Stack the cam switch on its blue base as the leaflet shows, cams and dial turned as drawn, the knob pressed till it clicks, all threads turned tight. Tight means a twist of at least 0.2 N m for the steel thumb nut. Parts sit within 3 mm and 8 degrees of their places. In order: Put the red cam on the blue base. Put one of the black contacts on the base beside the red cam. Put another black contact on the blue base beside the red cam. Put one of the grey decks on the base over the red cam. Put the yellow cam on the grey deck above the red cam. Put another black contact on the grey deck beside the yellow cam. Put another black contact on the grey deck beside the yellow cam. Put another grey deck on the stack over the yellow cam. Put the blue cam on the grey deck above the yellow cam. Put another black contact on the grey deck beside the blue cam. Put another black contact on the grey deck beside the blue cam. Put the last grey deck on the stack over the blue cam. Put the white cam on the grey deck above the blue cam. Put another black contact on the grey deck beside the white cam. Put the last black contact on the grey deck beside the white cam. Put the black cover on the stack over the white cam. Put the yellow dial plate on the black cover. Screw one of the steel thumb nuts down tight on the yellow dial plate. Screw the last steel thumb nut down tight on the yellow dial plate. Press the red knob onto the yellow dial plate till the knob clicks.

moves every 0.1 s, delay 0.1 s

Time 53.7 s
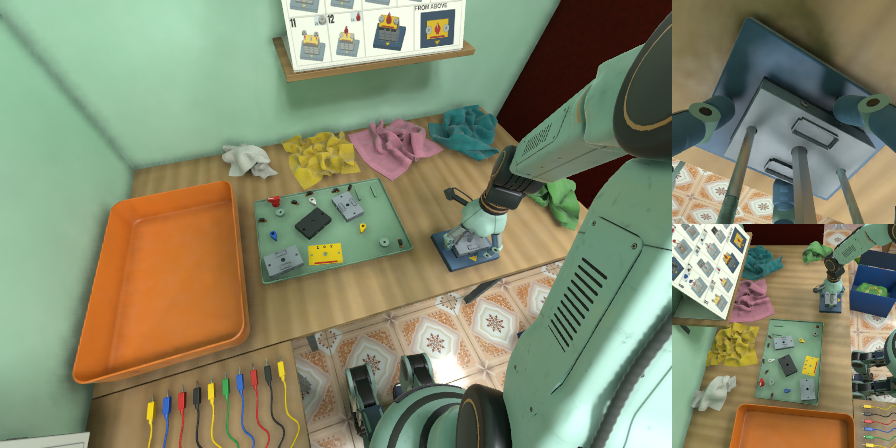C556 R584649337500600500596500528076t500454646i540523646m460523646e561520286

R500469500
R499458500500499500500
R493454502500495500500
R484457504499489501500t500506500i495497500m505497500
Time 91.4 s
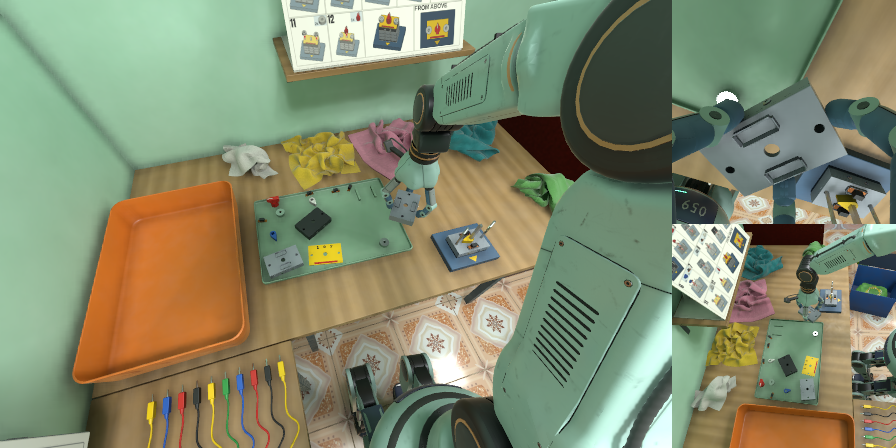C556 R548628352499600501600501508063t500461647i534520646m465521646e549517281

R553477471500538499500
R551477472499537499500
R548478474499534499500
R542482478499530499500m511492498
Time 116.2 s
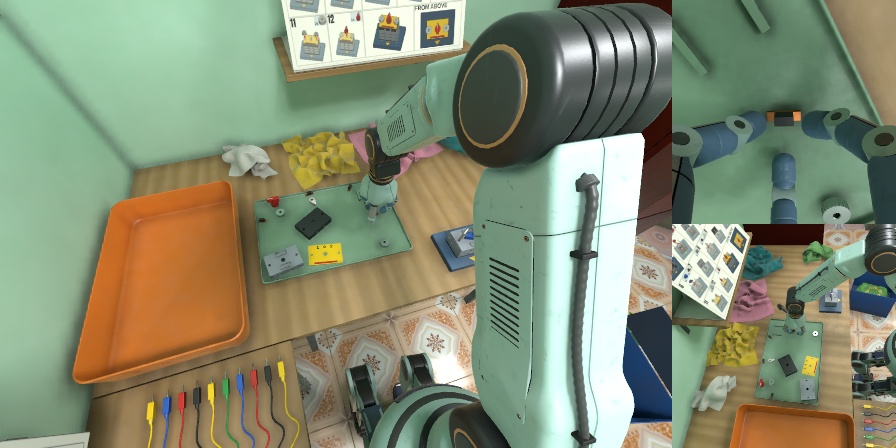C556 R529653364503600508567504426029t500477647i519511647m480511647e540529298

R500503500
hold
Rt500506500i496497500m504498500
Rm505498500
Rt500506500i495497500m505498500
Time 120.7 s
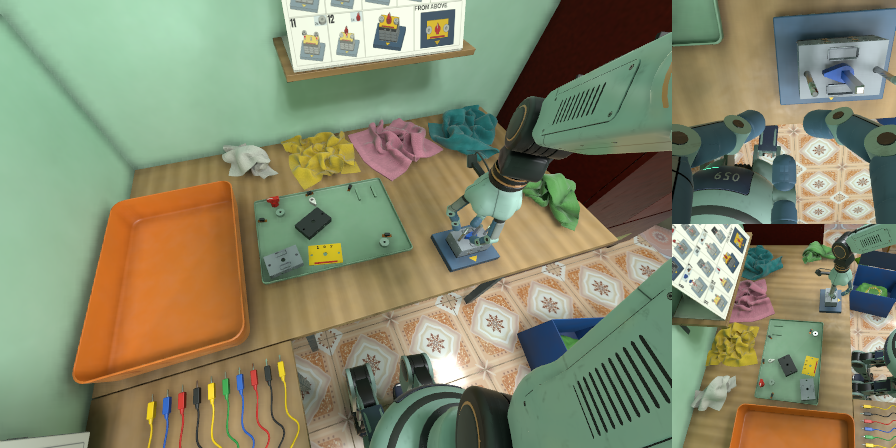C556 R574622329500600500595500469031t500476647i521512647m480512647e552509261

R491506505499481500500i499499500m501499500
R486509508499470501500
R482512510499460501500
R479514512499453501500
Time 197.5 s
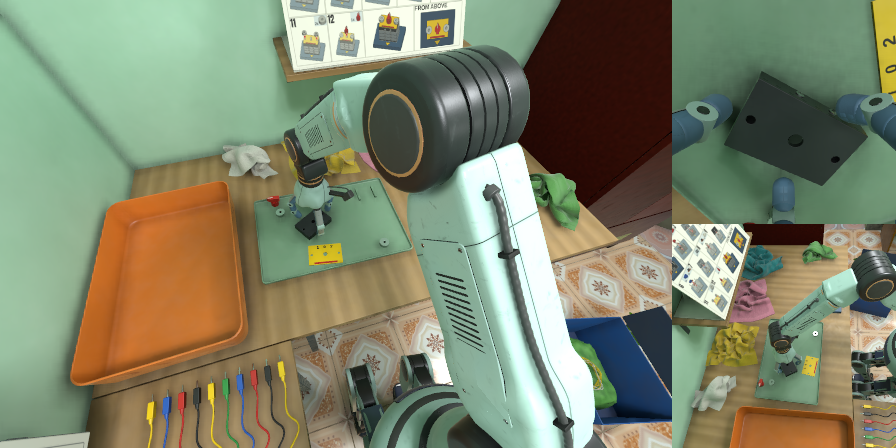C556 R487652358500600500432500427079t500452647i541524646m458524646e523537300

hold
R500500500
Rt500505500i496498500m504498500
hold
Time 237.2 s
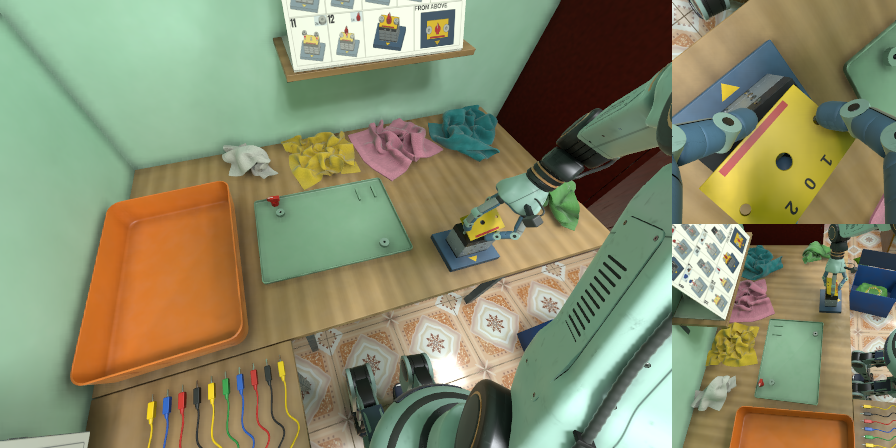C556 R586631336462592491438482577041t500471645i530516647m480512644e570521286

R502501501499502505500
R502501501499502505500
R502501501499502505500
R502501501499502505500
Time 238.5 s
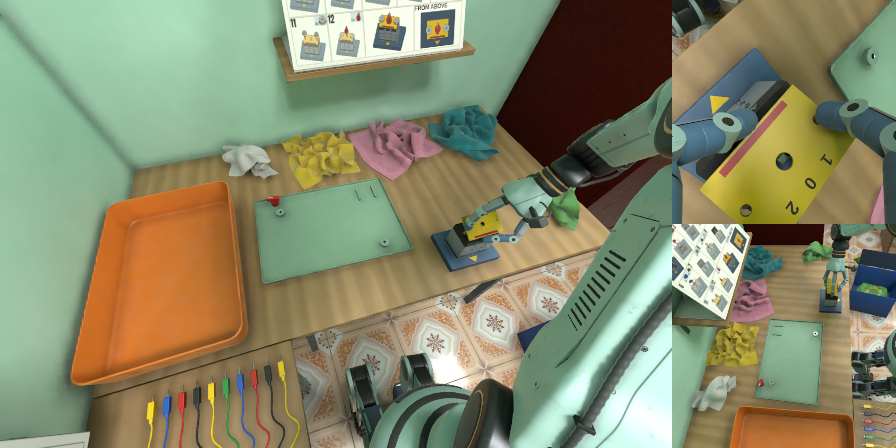C556 R586632336448585491446476581041t500471645i530515647m481512643e576525289

R501501501499502502500
hold
R501500501500501501500
hold
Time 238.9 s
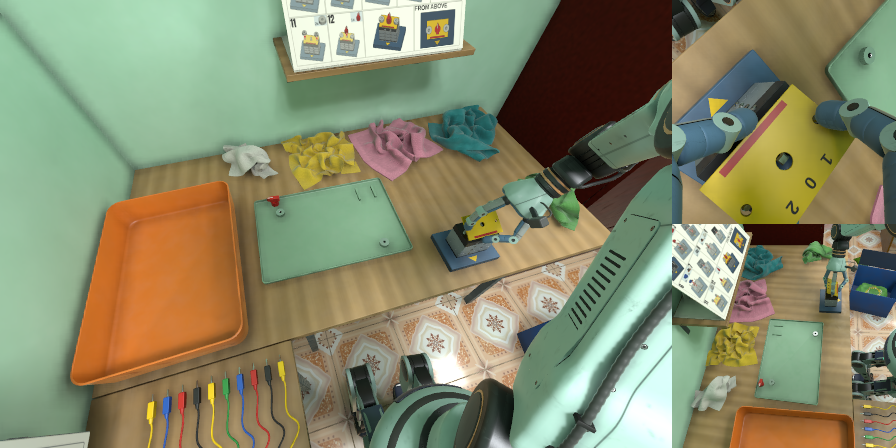C556 R586632336447584491448476582041t500471645i530515647m481513643e576525290

hold
Rt500503500i490496497m498500501
Rt500500501i493498498m494501502
R501499501t500496501i498501499m490504503
R501498501t500495501i499502500m489505504
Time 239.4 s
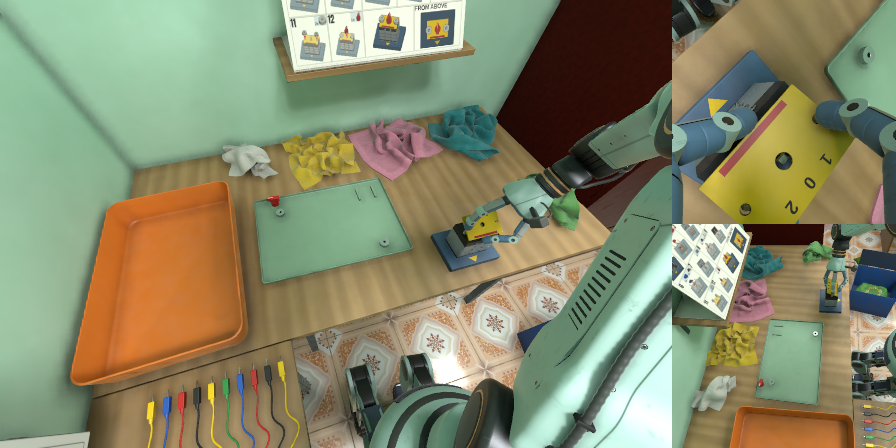C556 R586632336447584491448476582042t500470646i530515647m481513643e576525289

R501497501t500493501i501503500m486506504
R501498501i501503500m486506503
R500498501t500495500i503503500m484506502
R499498501t500498500m485506502
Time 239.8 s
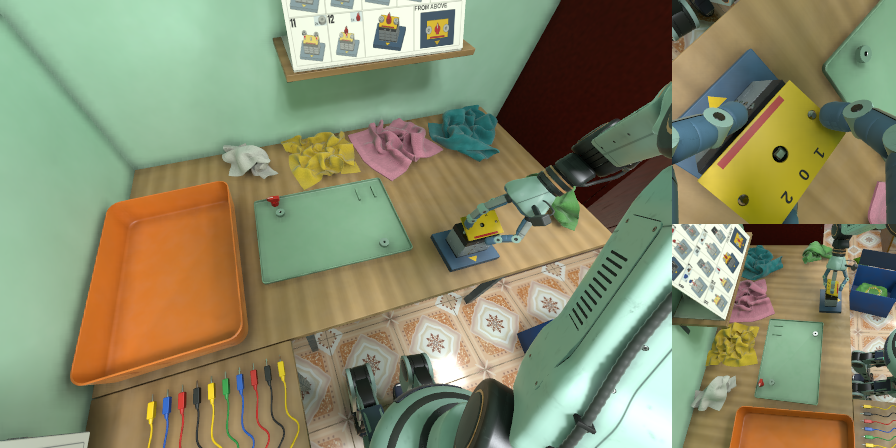C556 R586631336446584491448476582054t500463647i531518647m473518646e576525289

R499499501t500496500i504502500m483506501
R500500501m485505501
R500500501t500494500i505502500m483506500
R499500502i504502500
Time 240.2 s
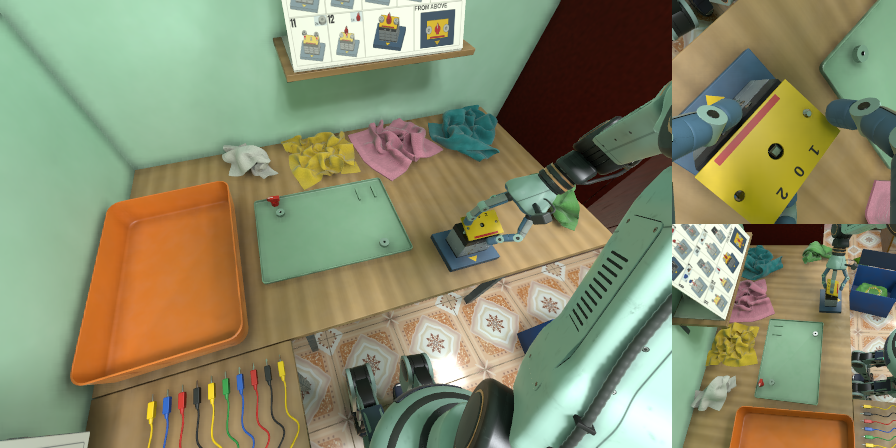C556 R586630336446584491448475582069t500459647i535521647m460523647e576525289

R499499502t500494500i506503500m498501500
Rm506498500
Rt500497500i504502500m506498500
Rt500498500m504499500
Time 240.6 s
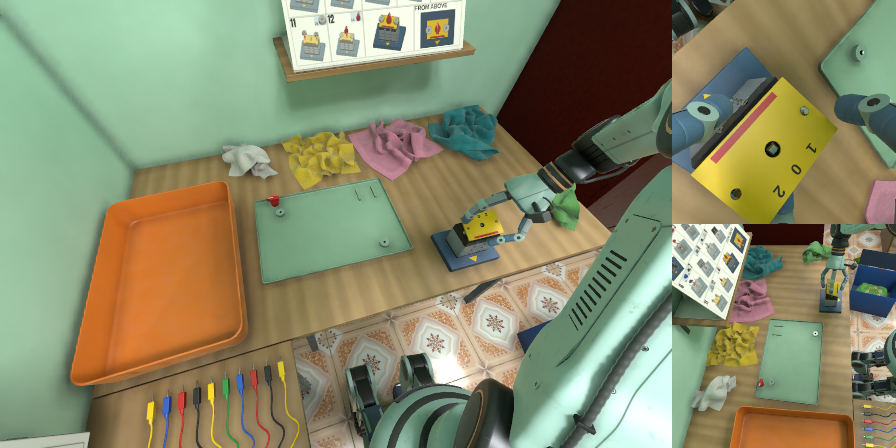C556 R586630337446584491448476582081t500453647i541524647m455525647e576525289

hold
hold
R500499500503500497500
R499499499507499493500
R498499498509499489500
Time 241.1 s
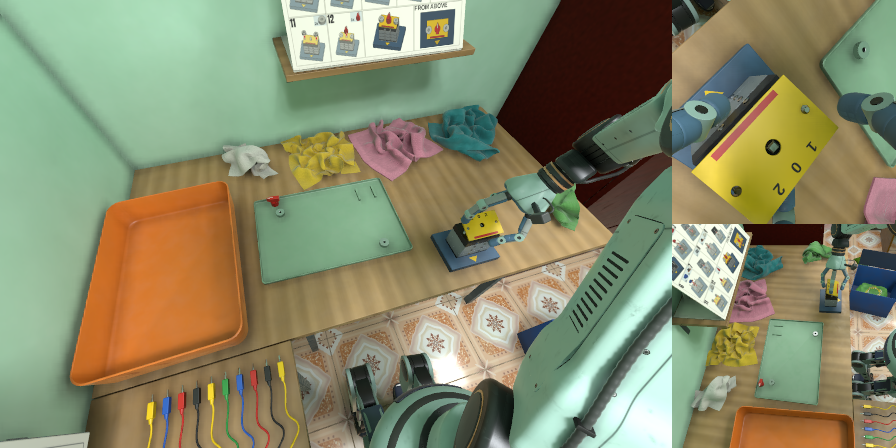C556 R586630337449586494448475581082t500451647i542524647m457524647e575524288

R499499498510499487500
R499499498511499486500
R499500498512499486500
R498500498512499485500
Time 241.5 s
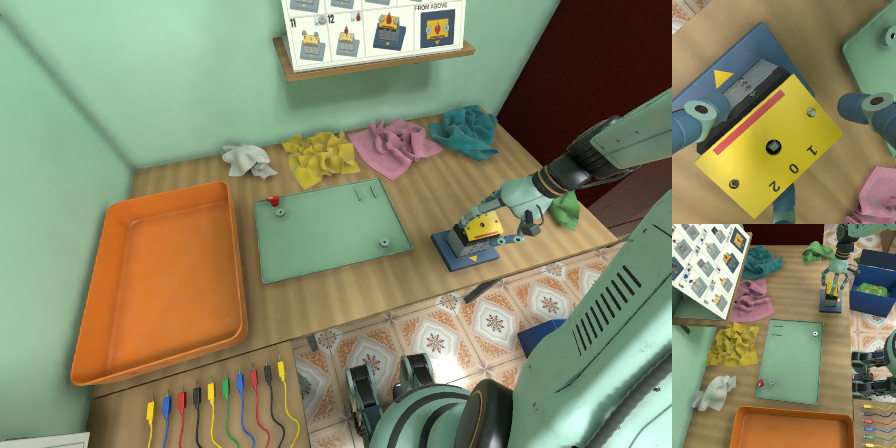C556 R586630336466594508441473576082t500451647i542524647m457524647e567517279

R498499498513499485500
R498499497512499486500
R499500497511499487500
R500500498509499489500
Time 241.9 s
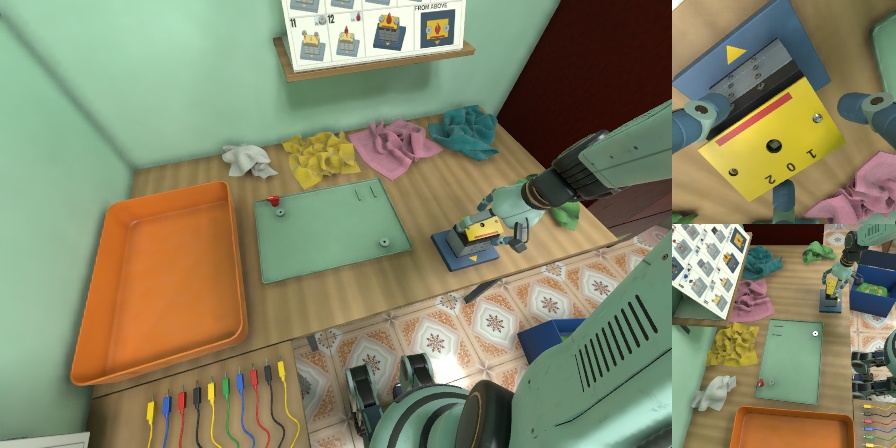C556 R586630336487596525434473570082t500451647i542524647m457524647e559512269

R500500499507500491500
R499500499504500494500
hold
hold
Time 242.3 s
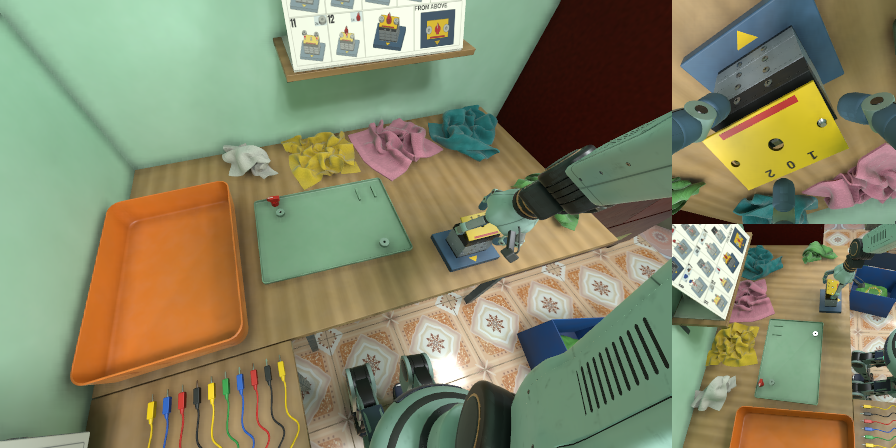C556 R586629336498594534430474567082t500451647i542524647m457524647e555509263

hold
R499499501
R498499502
R498499502
hold
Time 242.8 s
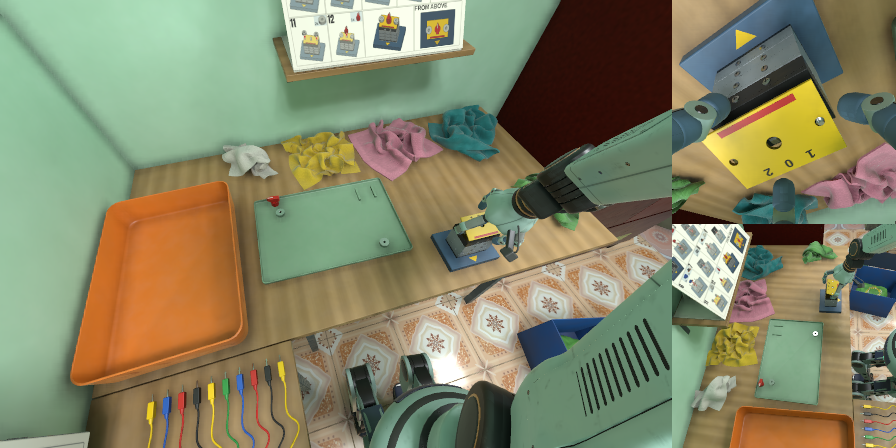C556 R585629336498594534430474567082t500451647i542524647m457524647e555509262

hold
Rt500505500i496498500m504498500
hold
Rt500505500i496498500m504498500
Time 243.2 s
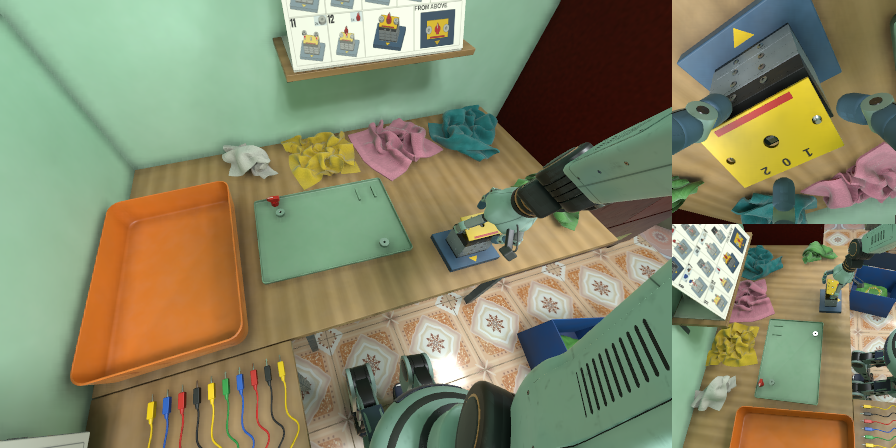C556 R585629336498594534430474567077t500454647i541523647m459524647e554509262

Rt500505500i496497500m504497500
Rt500505500i496497500m504497500
Rt500505500i495497500m505497500
Rt500505500i495498500m505498500
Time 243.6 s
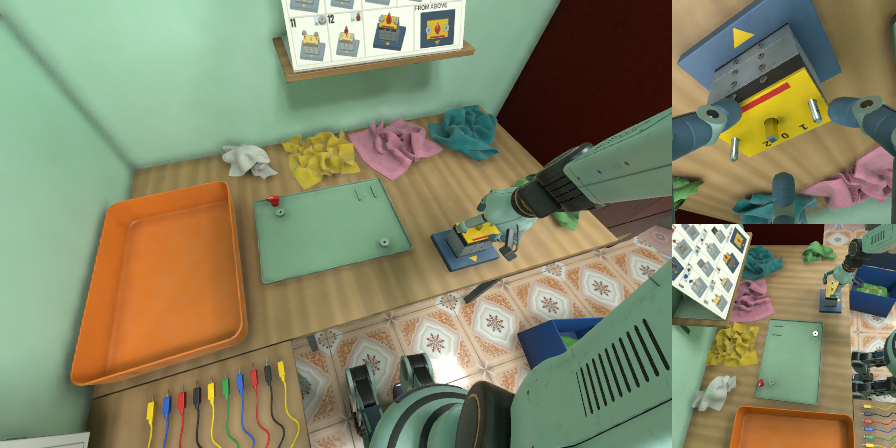C556 R585629336498594534430474567066t500460647i536520647m464521647e554509262

Rt500505500i495498500m505498500
Rt500505500i495497500m505497500
Rt500505500i495497500m505497500
Rt500505500i500499500m505497500
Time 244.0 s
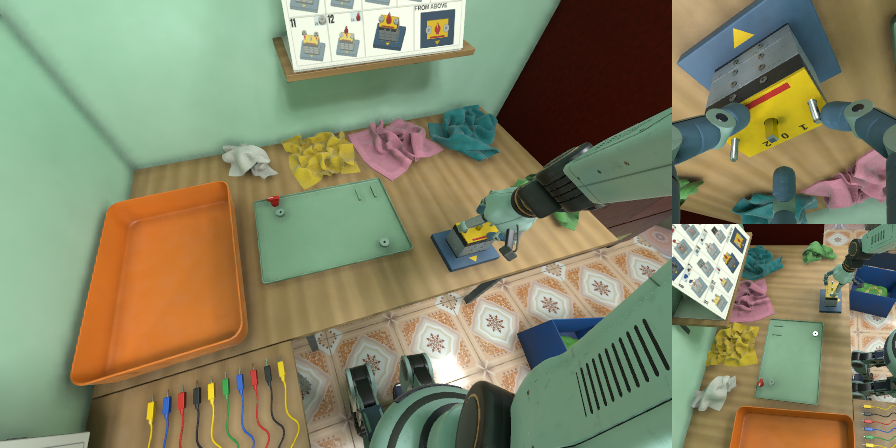C556 R585629336497594533430474567054t500466647i531518647m470518647e554509262

Rt500505500m505497500
Rt500505500i500500499m505497500
Rt500505500m505497500
Rt500505500m505497500
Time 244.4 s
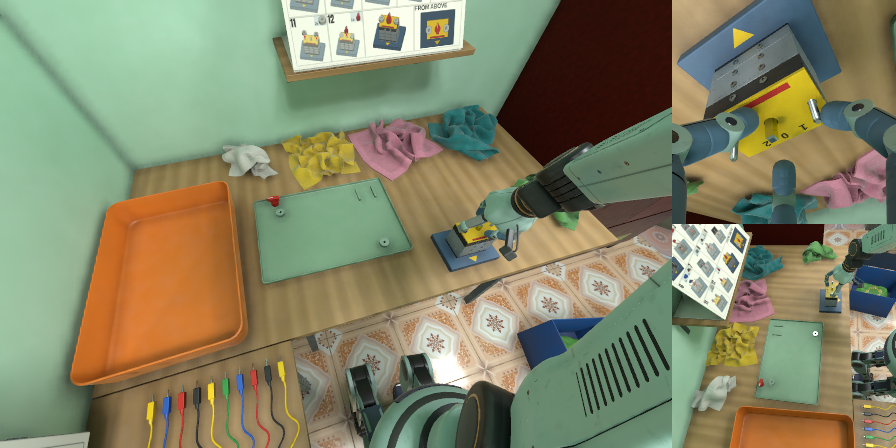C556 R585629336497594533430474567045t500473647i532518647m475514647e554509262

Rt500505500m505497500
Rt500505500m505497500
Rt500505500m505497500
Rt500505500m505497500
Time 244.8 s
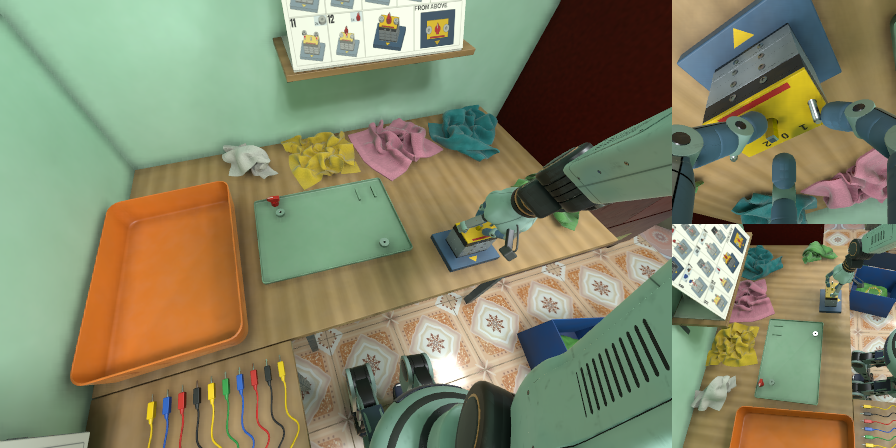C556 R585629336498594533430474567037t500479647i532519647m481511647e554509262

Rt500505500m505497500
Rt500505500m505497500
Rt500505500m505497500
Rt500505500m505497500
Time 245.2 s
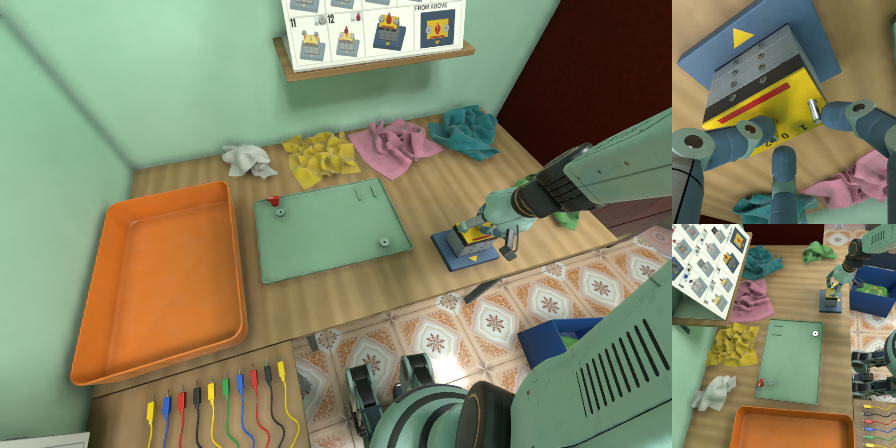C556 R585629336498594533430474567028t500485647i532519647m487508647e554509262

Rt500505500m505497499
Rt500500499m506497499
Rm505497499
Rt500502499m503498500
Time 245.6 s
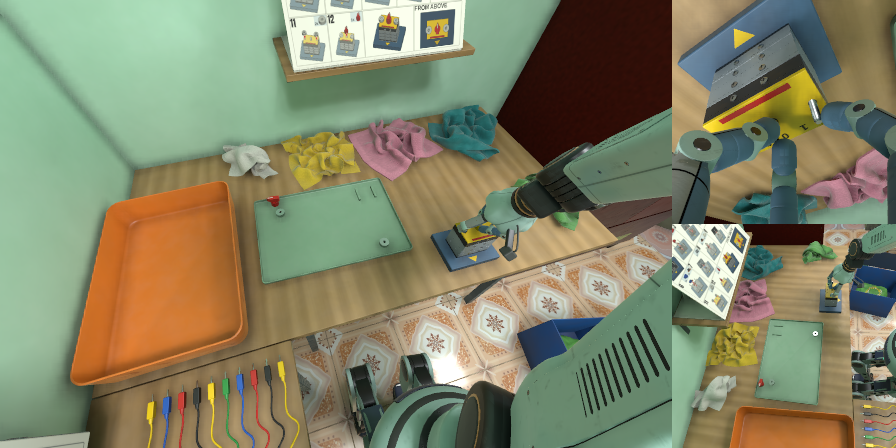C556 R585629336498594533430474567022t500488647i532519647m493504647e554509262

Rt500506499i496497499m503498498
hold
Ri495497499
Rt500504498m500499499
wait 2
Rt500501500i498499500
Rt500500501i501500500m500500501
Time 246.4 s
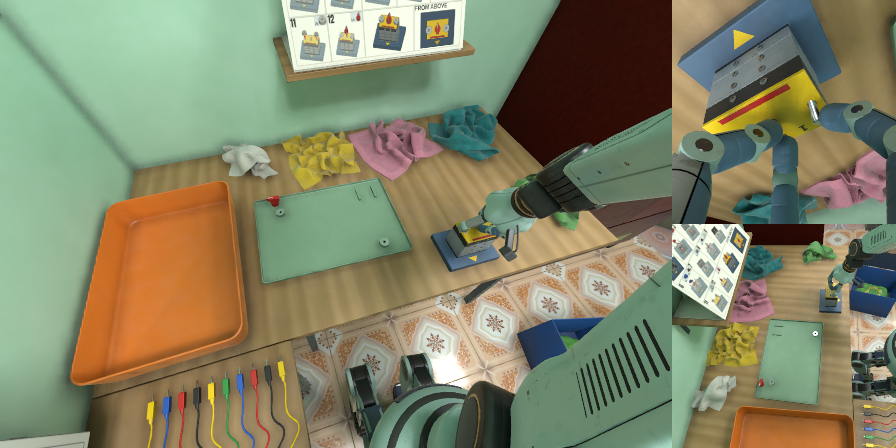C556 R585629336498594533430474567019t500489647i531519647m496504645e554509262

Rt500497500i502501500m498501500
Rt500496500i504502500m496502500
Rt500483499i509505500m485508500
Rt500473499i518510500m474515501
Ri513507500m477513501
Rt500489500i505502500m485508501
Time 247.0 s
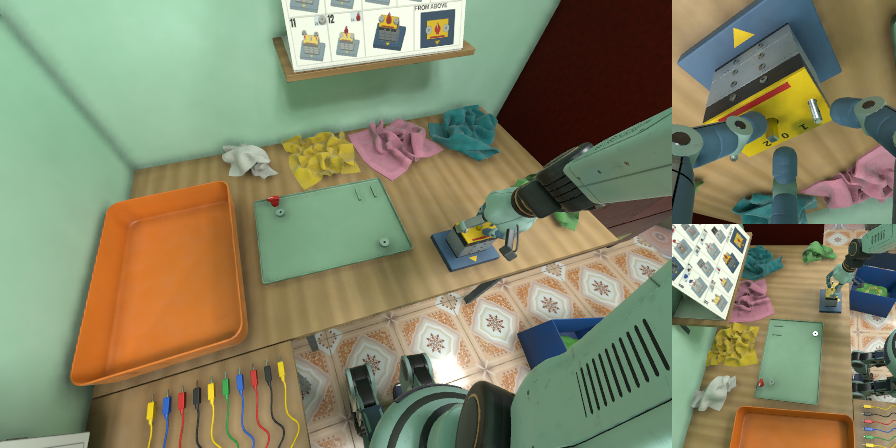C556 R585629336498594533430474567047t500473647i540524647m483511646e554509262

Ri497497499m493503500
Ri493496499
Ri492495500
Ri492495500
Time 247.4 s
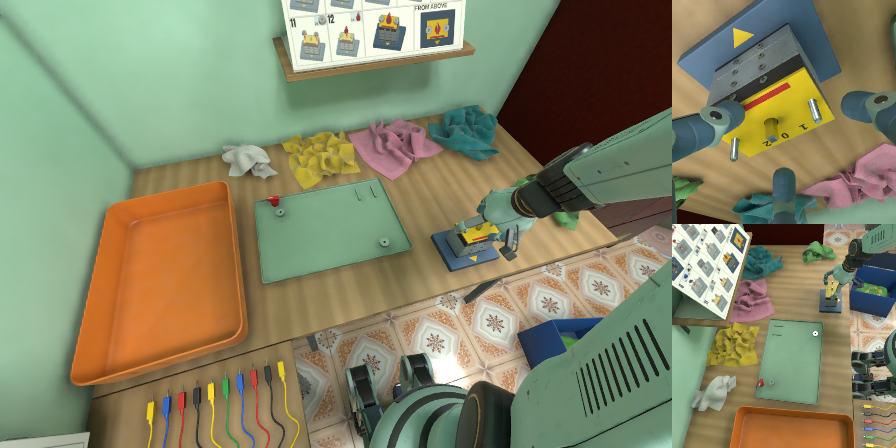C556 R585629336498594533430474567067t500462647i543525646m468519646e554509262

Ri492496500
Ri495497500
R500496500
R500487500
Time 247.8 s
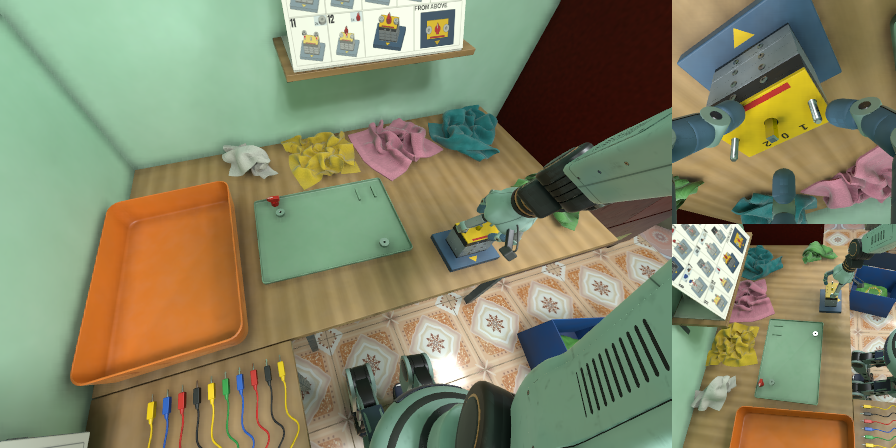C556 R585629336498594533430474567061t500462647i534520646m467519646e554509262

R495481500499497499500t500512500i491495500m510494500
R485482501497492497500i490494500
R471490503495485495500t500507500i493496500m506497500
R456502504492477493500t500504499i494497499m505497499
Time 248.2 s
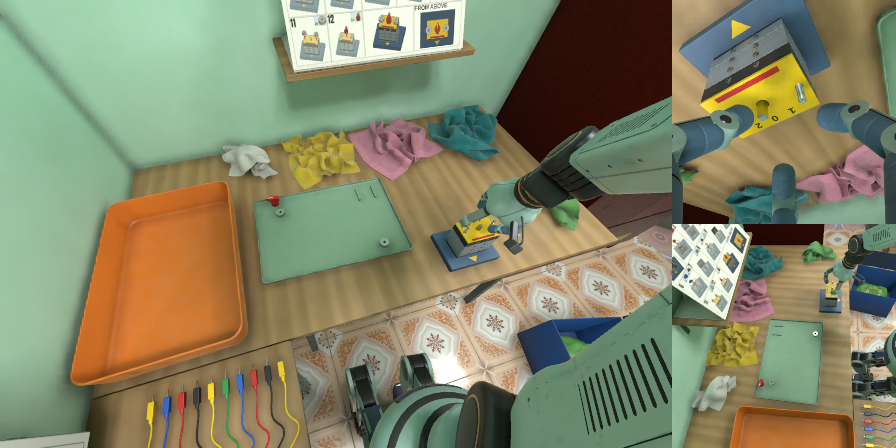C556 R582622336498595532426477564045t500471647i528516647m474515646e552508258

R449515505491472493500t500502500i497499500m502499500
R449525505491472494500t500504499i496498499m504498499
R448532505490471495500t500499500i501500500m499500500
R450534505491472496500t500504499i495497499m505497499
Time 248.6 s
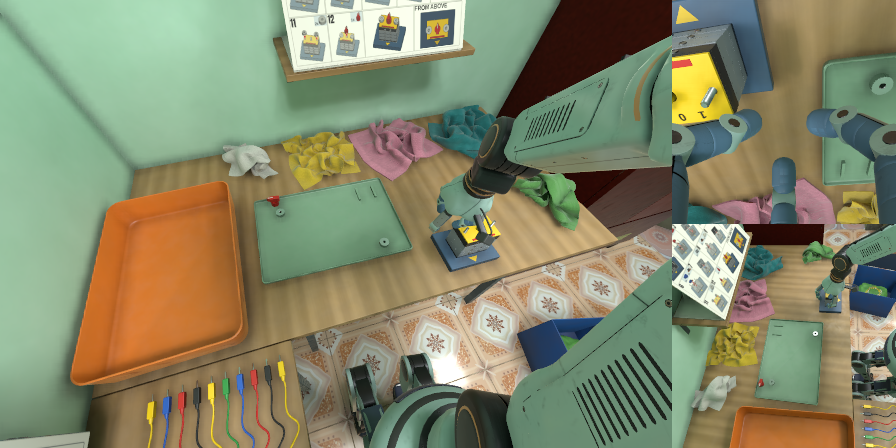C556 R561628338499598518406493533035t500475646i522513646m478513646e551509262

R453533505492474497500t500499501i501500501m499500501
R458529503492477499500
R467523502493482500500i502501501
R477516502496487500500m499501500
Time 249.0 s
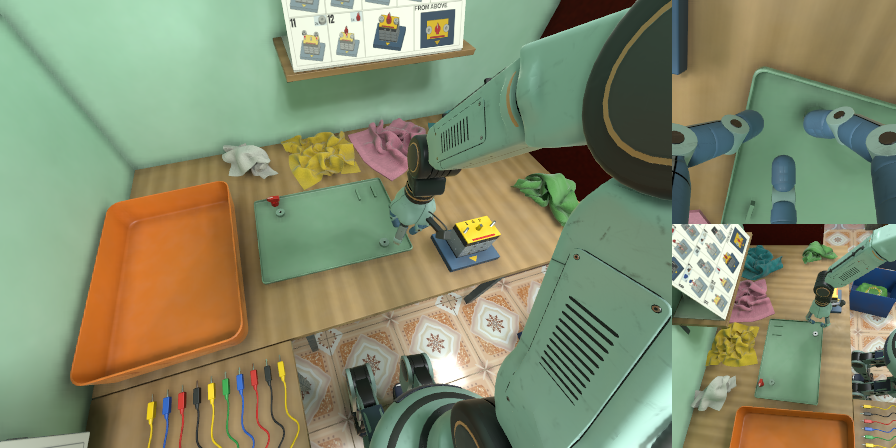C556 R541642340500600504400501494033t500475647i522512646m478512646e547516278

R486510501498492501500
hold
hold
hold
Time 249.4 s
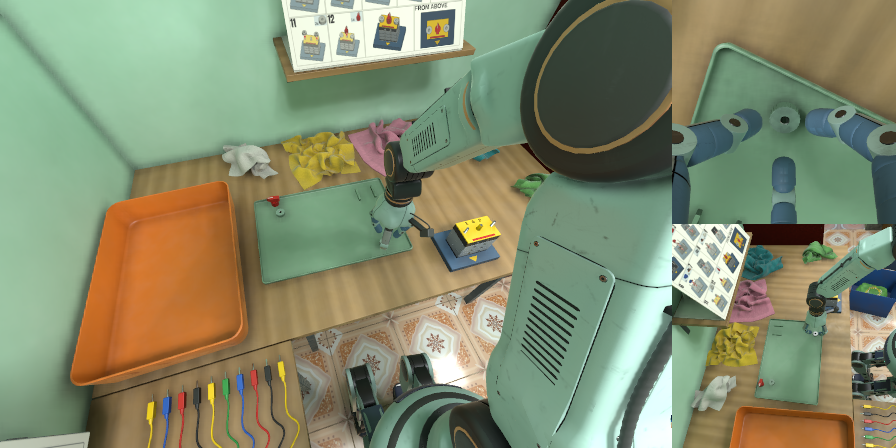C556 R534647340500600500402500481035t500474647i522513647m478513646e544519284

hold
R499508500
R499516500
R499518501
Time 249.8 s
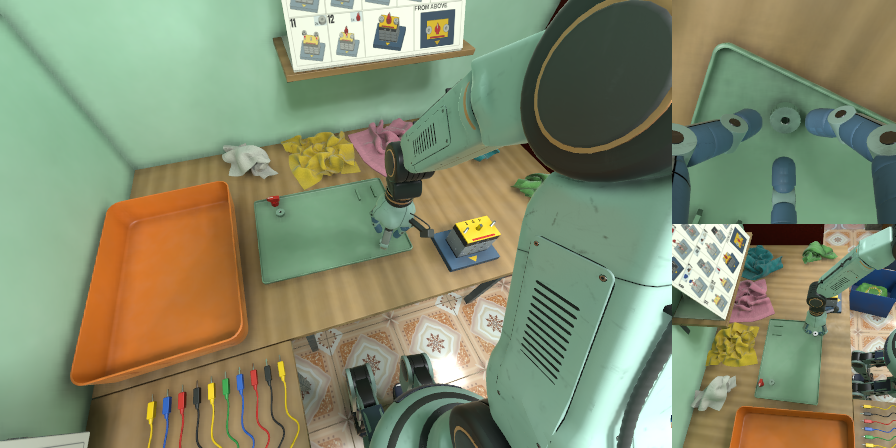C556 R534648340500600500402500481035t500474647i522513647m478513646e544519285

R500515500500500499500
R500509499
hold
hold
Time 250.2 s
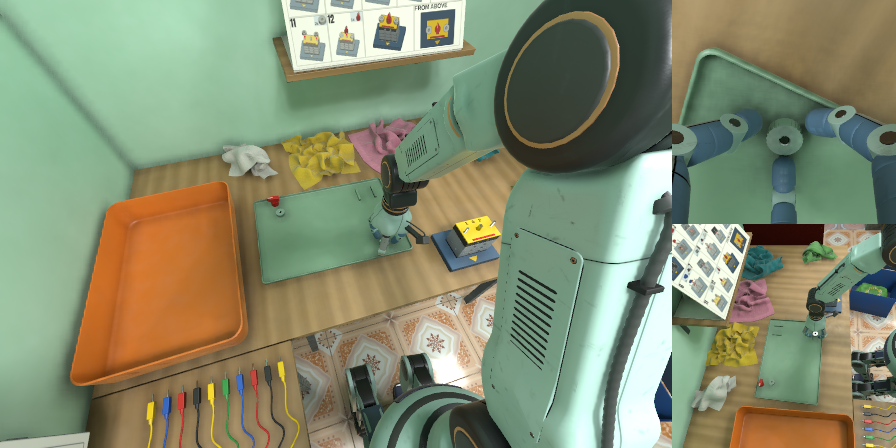C556 R534654340500600500402500481035t500474647i522513647m478513646e543522289

Rt500506500i495498500m504498500
hold
Rt500506500i495497500m504498500
Rt500506500i495497500m504498500
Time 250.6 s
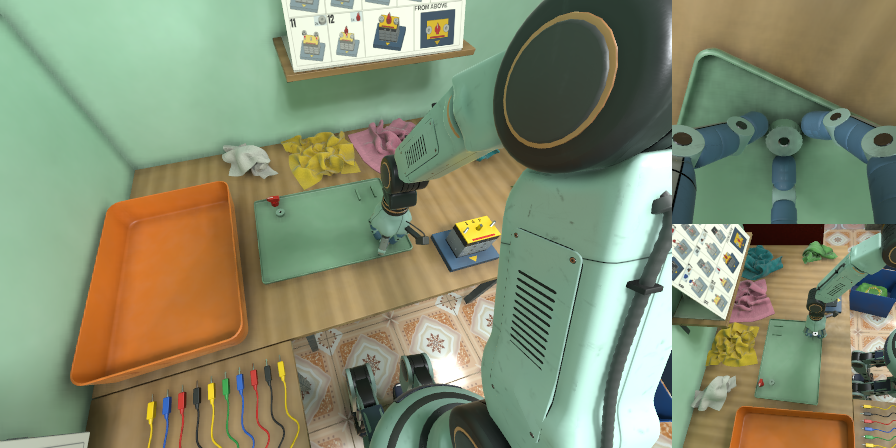C556 R534654340500600500402500481027t500479647i518511647m481511646e543522289

Rt500506500i495497500m504498500
Rt500504500i495497500m504498500
Rt500503498i497498498m502499499
Rt500506497i493495496m506497497
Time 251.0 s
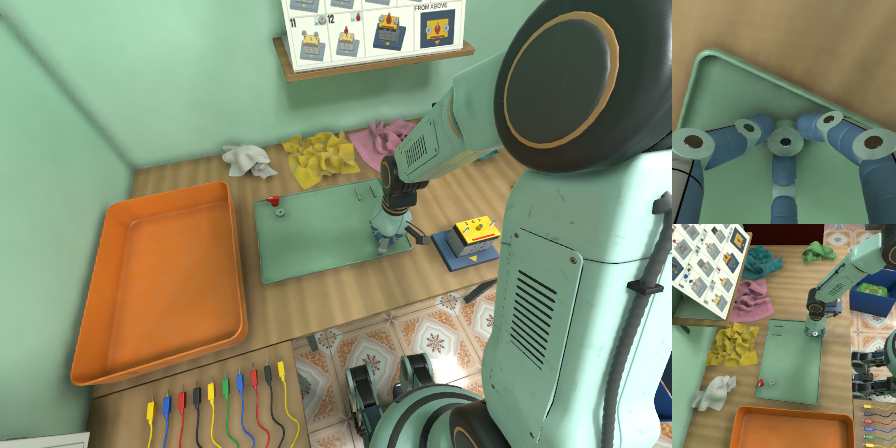C556 R534654340500600500402500481021t500483648i516510648m483510647e543522289

Rt500507496i492495495m507496496
hold
hold
Rt500506498
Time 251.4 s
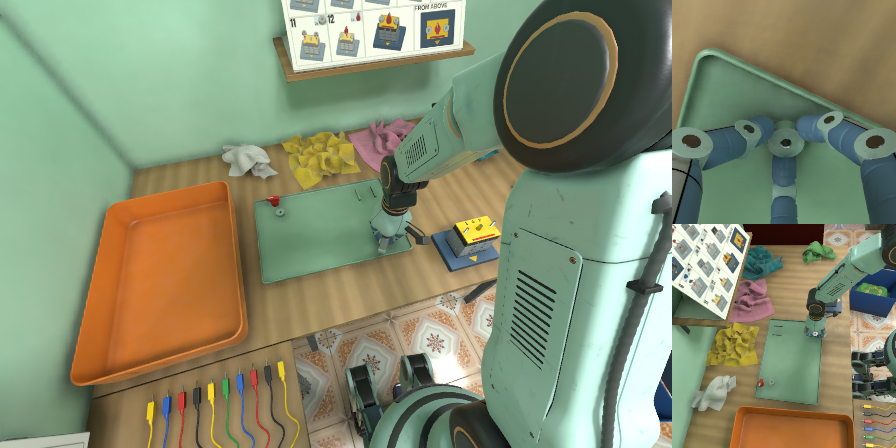C556 R534654340500600500402500481019t500484646i515509647m484510646e543522289

hold
R500498501
R500492501
R501485500
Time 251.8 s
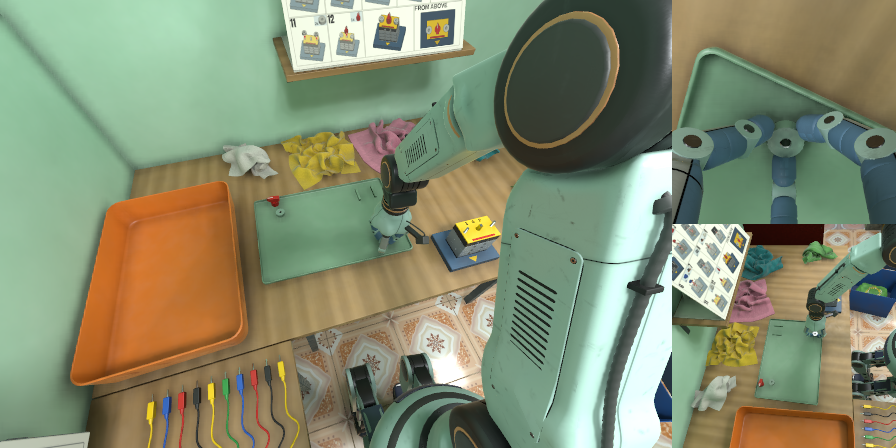C556 R534653340500600500402500481019t500484647i515509647m484510646e543522289

R505478499500498500500
R512474499500494500500
R526475497500487500500
R539476496500481500500
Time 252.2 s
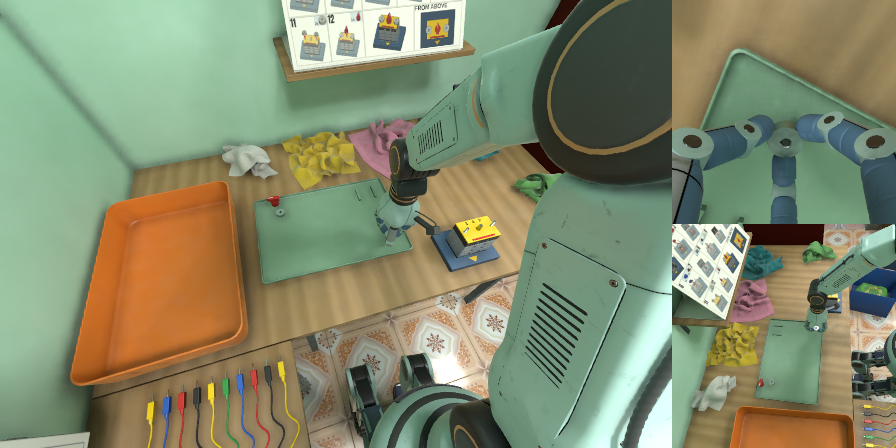C556 R538644340500600501403501474019t500484647i515509647m484510646e545518283

R546476495500477500500
R550474495500475499500
R551473495500475499500
R549475495500476499500
